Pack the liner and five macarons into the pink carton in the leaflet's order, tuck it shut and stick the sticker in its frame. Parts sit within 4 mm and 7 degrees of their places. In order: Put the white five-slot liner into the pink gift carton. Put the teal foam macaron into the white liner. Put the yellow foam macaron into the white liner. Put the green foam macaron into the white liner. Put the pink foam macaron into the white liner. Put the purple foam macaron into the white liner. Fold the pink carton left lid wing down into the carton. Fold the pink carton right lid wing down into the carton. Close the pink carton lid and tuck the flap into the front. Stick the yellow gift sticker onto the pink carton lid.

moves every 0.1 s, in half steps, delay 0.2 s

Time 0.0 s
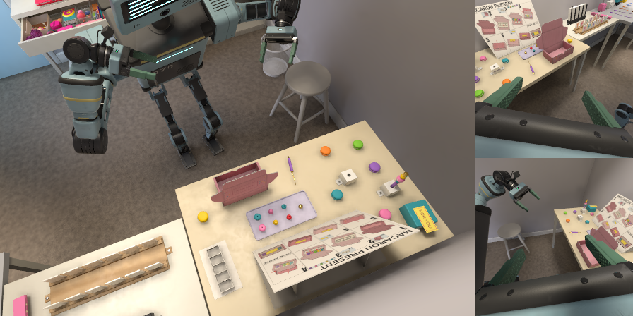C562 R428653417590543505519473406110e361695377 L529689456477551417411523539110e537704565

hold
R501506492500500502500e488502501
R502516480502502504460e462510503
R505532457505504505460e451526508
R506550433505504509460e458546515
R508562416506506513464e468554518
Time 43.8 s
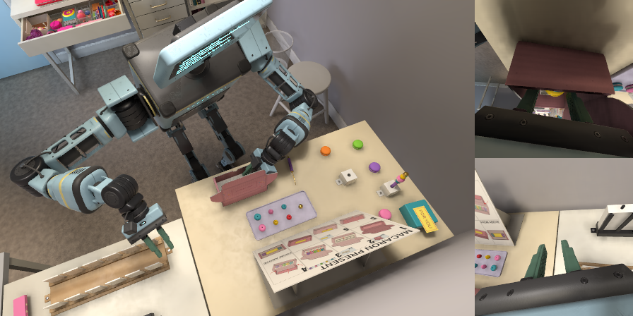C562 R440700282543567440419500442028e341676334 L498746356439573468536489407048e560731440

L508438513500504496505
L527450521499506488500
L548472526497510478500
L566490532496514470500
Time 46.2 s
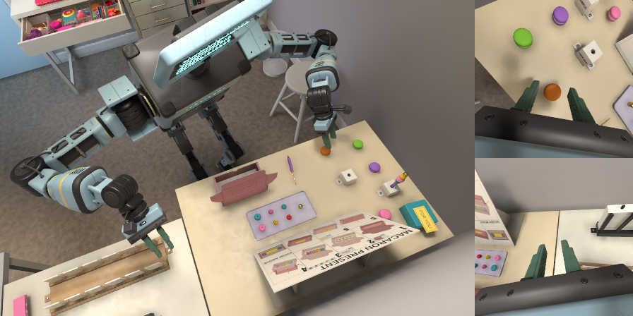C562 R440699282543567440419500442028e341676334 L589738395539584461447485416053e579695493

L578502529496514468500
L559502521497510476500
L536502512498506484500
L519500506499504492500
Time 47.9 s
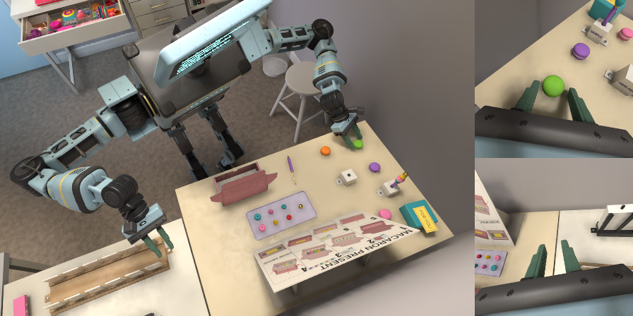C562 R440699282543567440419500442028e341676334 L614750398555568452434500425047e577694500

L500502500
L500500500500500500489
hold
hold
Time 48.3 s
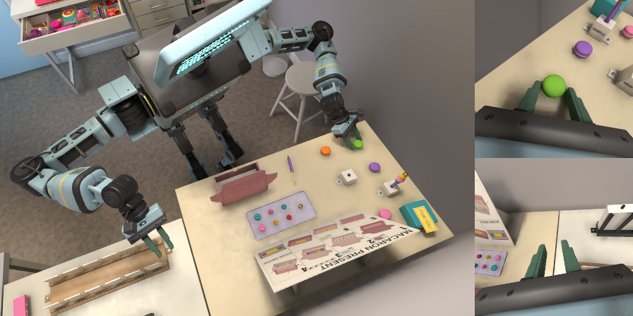C562 R440700282543567440419500442028e341676334 L614752398555568452434500425040e577695499

hold
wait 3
L500500500500500500497
L500500500500500500496
L500500500500500500490
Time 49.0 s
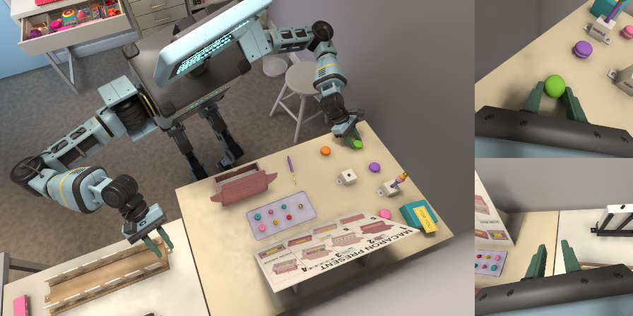C562 R440699282543567440419500442028e341676334 L614752398555568452434500425037e577695499

hold
L500502500500500500504
hold
L500500500
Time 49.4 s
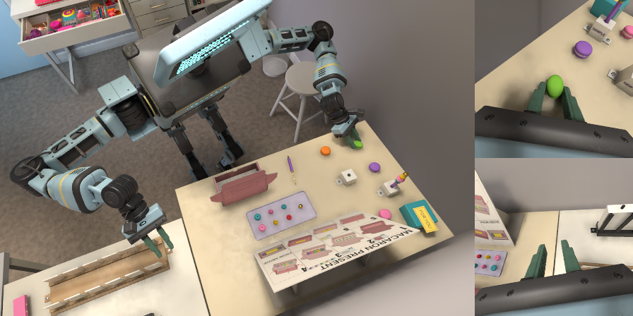C562 R440699282543567440419500442028e341676334 L614752398555568452434500425036e577695499

L500500500
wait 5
L498490500
L494480499500498502500
L481468494501496508500
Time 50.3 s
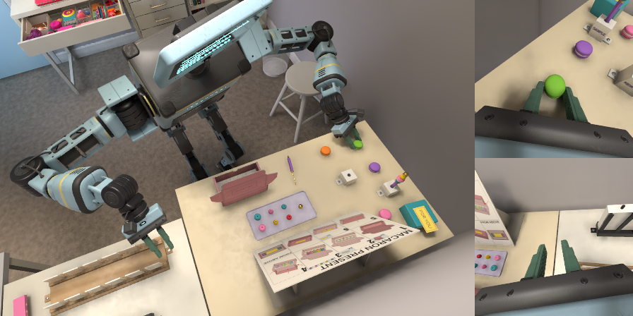C562 R440700282543567440419500442028e341676334 L614751398555568452434500425036e577695499

L462462489502494514500
L439464479503490522500
L420472476504486530500
L414474472506486533500
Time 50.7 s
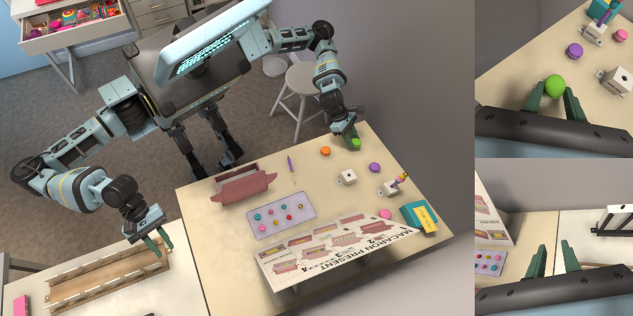C562 R440699282543567440419500442028e341676334 L609745397552573454437496422036e578694498

L412476473506486533500
L410476471504484534500e511516440
L408478471504484534500e511512438
L410478473506484533500
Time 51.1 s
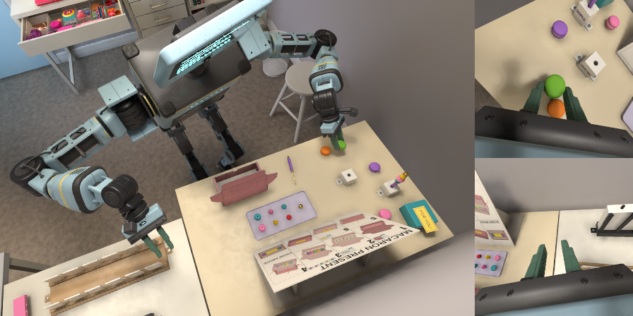C562 R440699282543567440419500442028e341676334 L590740390537585462449484416036e580698489

L410478473506486533500
L410478471504486534500
L408482471504484536500
L410484471504484536500
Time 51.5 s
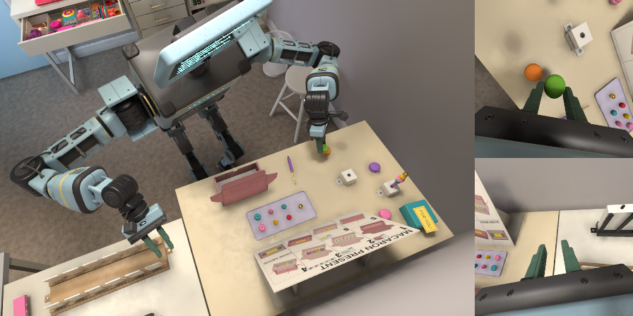C562 R440699282543567440419500442028e341676334 L568734383516594468466475409036e581702471

L410484471504484534500
L408486471506484533500
L408488471506486533500
L408490469504486534500e483516446
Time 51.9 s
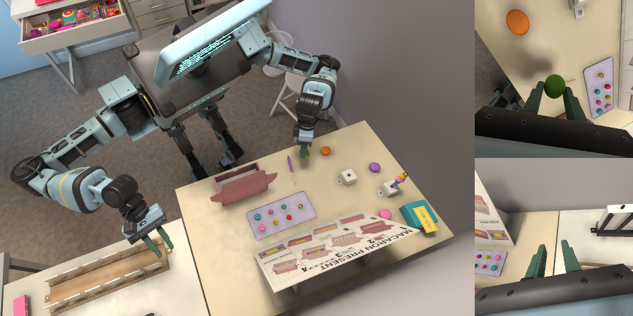C562 R440699282543567440419500442028e341676334 L548731376495596472484472405036e579706457

L408492469504484534500
L408494469504484534500
L408498469504484534500
L409500469504484534500
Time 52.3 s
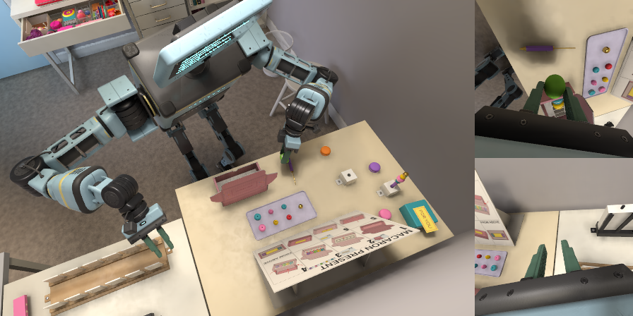C562 R440700282543567440419500442028e341676334 L528729370474593474502473404036e575711445

L409502469504484534500
L409504467504484534500
L411508467504486534500
L413512466504486534500
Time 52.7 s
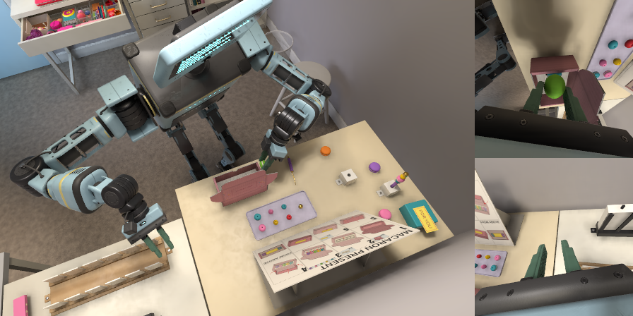C562 R440700282543567440419500442028e341676334 L508729362455585472520480404036e568718436

L422512469502486530500
L443510477501488522500
L464506486502492514500
L483504494
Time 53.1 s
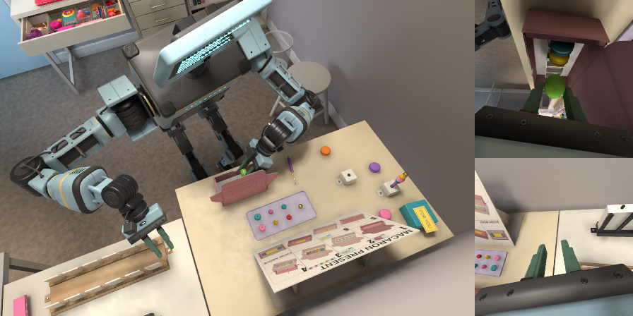C562 R440700282543567440419500442028e341676334 L492732356441574469533487407036e559727431

hold
hold
hold
L500510498
L499522494
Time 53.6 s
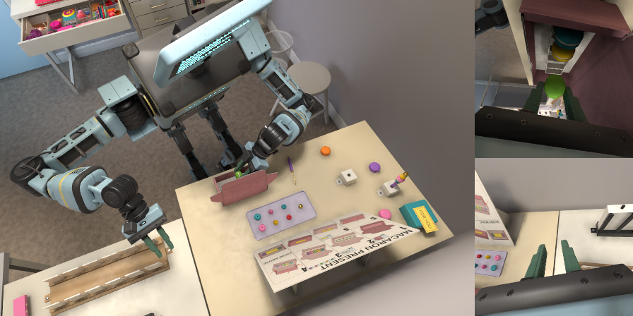C562 R440699282543567440419500442028e341676334 L490732355439573468535489407036e558728430

L499538492
L501548490500498500500
L499548492
L500540496
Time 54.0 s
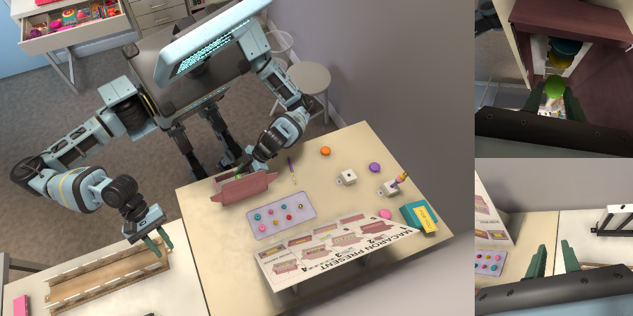C562 R440700282543567440419500442028e341676334 L489740353440573468535489407036e556731432

L500528500
L500516500
L500508500
hold
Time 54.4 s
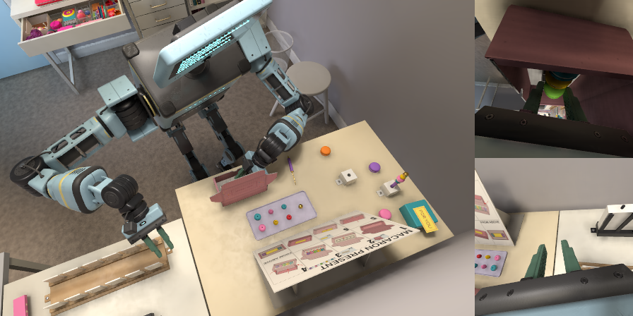C562 R440699282543567440419500442028e341676334 L490746353440573468536489407036e555733434

hold
hold
L500500500500500500512
hold
hold
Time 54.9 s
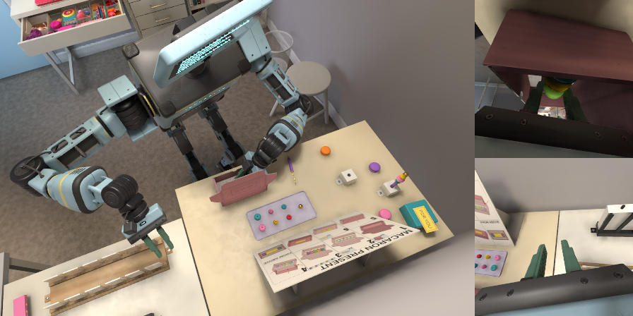C562 R440699282543567440419500442028e341676334 L489746353440573468536489407040e555734434

hold
hold
hold
hold
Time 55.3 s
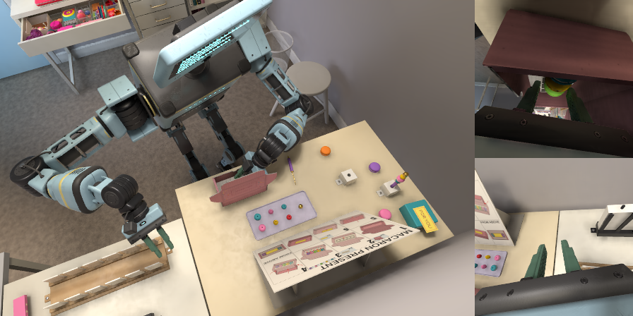C562 R440699282543567440419500442028e341676334 L489747353440573468536489407048e555734434

hold
L500486502
L499470504
L501450510
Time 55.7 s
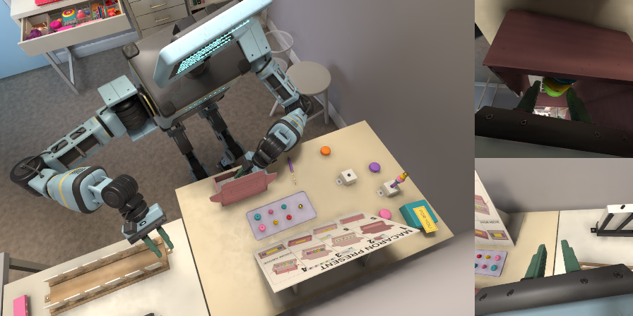C562 R440700282543567440419500442028e341676334 L489745353440573468536489407048e555733434

L506436517500502496505
L524440529499506488500
L545454539497512478500
L568472544496514470500
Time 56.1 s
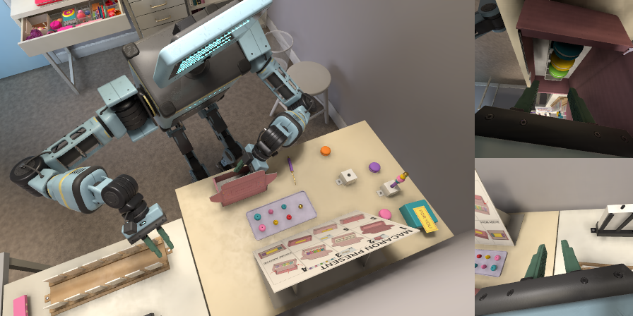C562 R440700282543567440419500442028e341676334 L491733357442575468533487407053e559728432

L584484540498516466500
L592494531498518466500
L595496520496518464500
L600498508496518464500
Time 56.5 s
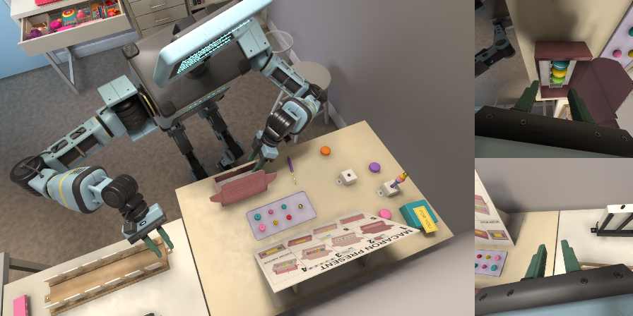C562 R440699282543567440419500442028e341676334 L508729365458586472518478404053e568718437

L600500498496516464500
L603504489496516464500
L602504481496516464500
L605506473496516464500
